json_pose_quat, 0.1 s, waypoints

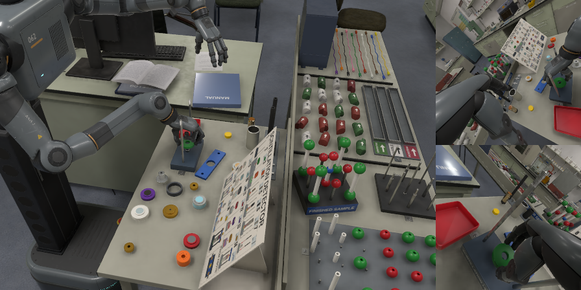R 517 78 75, 0 0 -100, 92 39 0, 46, tips 17 15 124, 26 78 125, 6 76 124, -14 42 57. L 546 293 309, 1 0 -100, -76 65 0, 96, tips 17 13 122, 29 -106 123, 6 -107 125, -18 -107 121. Base. Camera 804 -921 958, -13 74 -66, 98 18 2
{"right": {"position": [0.517, 0.078, 0.075], "rotation": [0.000, -0.554, -0.833, -0.002], "gripper": 0.046, "thumb": [0.017, 0.015, 0.124], "index": [0.026, 0.078, 0.125], "middle": [0.006, 0.076, 0.124], "ring": [-0.014, 0.042, 0.057]}, "left": {"position": [0.546, 0.293, 0.309], "rotation": [0.004, -0.420, 0.908, 0.001], "gripper": 0.096, "thumb": [0.017, 0.013, 0.122], "index": [0.029, -0.106, 0.123], "middle": [0.006, -0.107, 0.125], "ring": [-0.018, -0.107, 0.121]}, "base": [0.000, 0.000, 0.000]}

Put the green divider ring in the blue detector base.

{"right": {"position": [0.517, 0.073, 0.066], "rotation": [0.017, -0.554, -0.832, -0.001], "gripper": 0.031, "thumb": [0.018, 0.027, 0.122], "index": [0.025, 0.072, 0.124], "middle": [0.006, 0.072, 0.123], "ring": [-0.013, 0.042, 0.057]}, "left": {"position": [0.547, 0.293, 0.309], "rotation": [0.007, -0.420, 0.908, -0.001]}}
